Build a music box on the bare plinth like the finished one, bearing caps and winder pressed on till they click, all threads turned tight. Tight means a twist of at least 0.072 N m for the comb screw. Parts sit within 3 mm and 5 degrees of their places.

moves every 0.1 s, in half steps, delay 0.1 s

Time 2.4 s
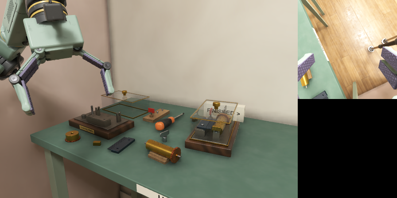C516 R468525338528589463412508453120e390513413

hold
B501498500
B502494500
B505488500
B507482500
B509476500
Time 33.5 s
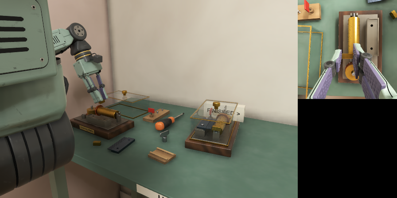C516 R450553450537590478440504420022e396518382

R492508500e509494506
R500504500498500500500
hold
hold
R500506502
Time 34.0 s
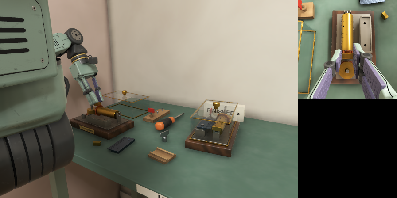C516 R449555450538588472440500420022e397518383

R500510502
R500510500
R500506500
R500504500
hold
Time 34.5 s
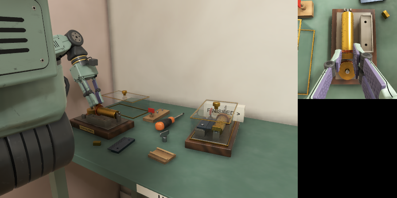C516 R448556450538588472440500420022e397519383

hold
R498502500
R498504500
R500506500
hold
hold
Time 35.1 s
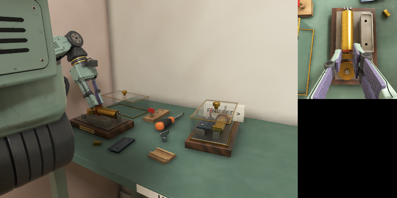C516 R448557450538588472440500420022e396519383

hold
R500502500
R500504500
R500508498
R502512499
R502518499
R502522499
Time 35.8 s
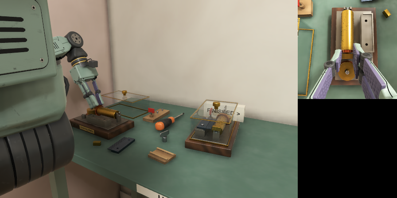C516 R449558450538588472440501420022e396520383

R505522497
R505520497
R502512499
R502504500
hold
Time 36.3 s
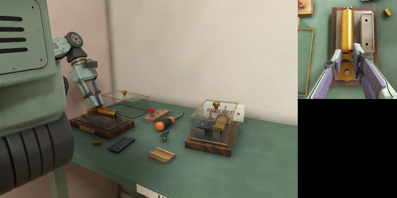C516 R448558450538588472440501420022e396520383

R502502500
hold
hold
R500500500
R500498500
hold
hold
R500498500500500502511
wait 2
R500500500
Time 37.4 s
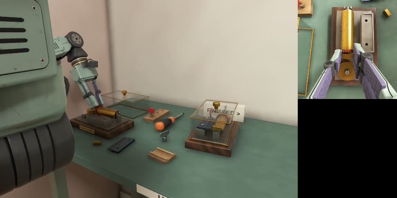C516 R448558450537589472440500420026e396519383

hold
hold
R500494500
R500482500
R501472494506504501505
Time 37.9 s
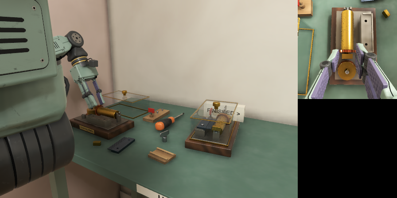C516 R448556450537589472440500420033e397518383

R503470482517512504500
R506476467529520509500
R509486449534526513500
R512494437533532515500
R511500431531536514500
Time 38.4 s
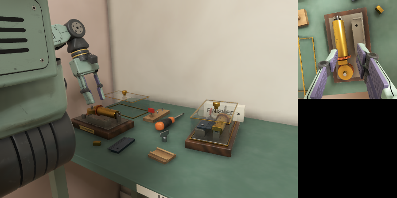C516 R450551441527596487428511432038e390514376

R513506423527540517500
R516514413520546518500
R519520408512552518500
R518528404502554517500
R516538411490552514500e499502498
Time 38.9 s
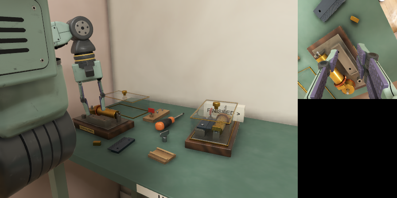C516 R455555417507600499404506474038e381512363

R516548420479550511500e505490505
R512546443478540507500e508484508
R506538467481528501500e509498513
R501524488488516499500e505510512
hold
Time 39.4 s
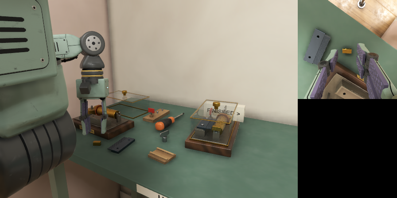C516 R457566403499599483400500506038e382511365

hold
hold
R500514500
R500528500
R500534500
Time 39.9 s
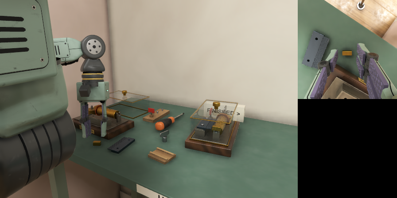C516 R458568403499599483400500506038e382512365

R500530500
R500518498
hold
R500500500
R500500500500500500462
hold
